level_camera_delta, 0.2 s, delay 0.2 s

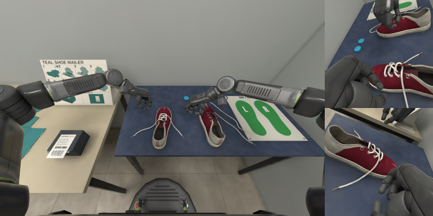R 172 480 372, -3 99 -16, -94 2 34, 5, tips 18 32 107, 18 62 108, 7 44 74, -10 40 66, -21 39 60. L -88 446 387, 13 96 -24, -88 0 -47, 0, tips 15 -37 124, 16 -58 124, 7 -44 73, -10 -40 65, -21 -40 59. Base. Head 0 46. Camera 602, 0 76 66, 100 0 0

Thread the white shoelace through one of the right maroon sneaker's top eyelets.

R473503479484467502499t500501500i500500500m500500500l500500500 L500500500500500500501t500502501i500499502m500501501r500500501l500501501 B500500500
